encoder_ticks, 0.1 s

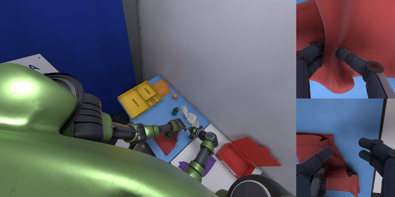R joints 19 -15 98 48 -79 91, 389 -224 92, 6 12 -99, -47 -87 -14, 44, tips 0 -31 145, 12 30 146, -12 30 146. L joints -48 13 58 13 -108 19, 313 -71 27, 2 -2 -100, -88 48 -3, 3, tips 0 -8 140, 12 -28 146, -12 -29 146. Torso joints 793. Base. Camera 93 26 1001, 45 21 -87, 42 -91 0
2267,1879,3163,2598,1155,3085,44,0,-31,145,12,30,146,-12,30,146,1501,2195,2713,2192,824,2268,3,0,-8,140,12,-28,146,-12,-29,146,793,0,0,2048

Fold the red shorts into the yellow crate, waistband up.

2267,1879,3162,2598,1155,3085,44,0,-31,145,12,31,147,-12,30,146,1498,2174,2765,2189,807,2278,0,0,-20,132,12,-11,141,-12,-14,142,793,0,0,2048
